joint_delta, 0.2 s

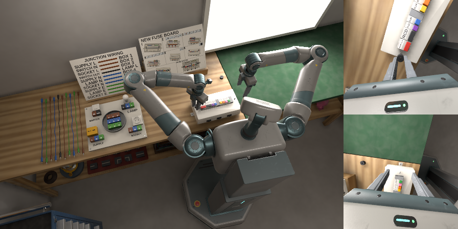R joints 103 40 -86 132 -75 93 -2, 432 -156 174, 0 0 -100, -100 -7 0, 80. L joints 108 37 -103 137 -82 78 42, 406 137 111, 0 0 -100, -83 -56 1, 23. Torso joints 617. Base. Camera -301 381 1408, 46 -6 -88, -18 -98 -3

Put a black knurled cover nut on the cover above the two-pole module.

L489485492495481499516477 B500500500
